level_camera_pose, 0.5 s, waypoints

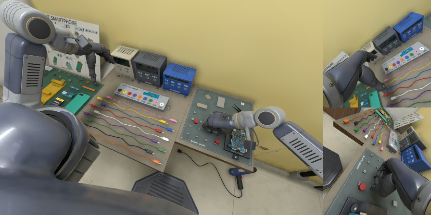R 224 553 242, -3 100 2, -90 -3 44, 0, tips 17 35 106, 19 54 108, 6 43 69, -10 41 62, -21 40 56. L -229 335 407, 0 100 0, -37 0 -93, 96, tips 15 12 123, 21 -106 124, 4 -106 125, -13 -107 122, -28 -104 102. Base. Camera 571, 0 83 56, 100 0 0
R556638310497600502410497544000t500500500i500500500m500500500r500500500l500500500 L443584352500600500463500407096t500500500i500500500m500500500r500500500l500500500 B500500500

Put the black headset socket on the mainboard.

R577635296496600502409496540000t500503499i500497499
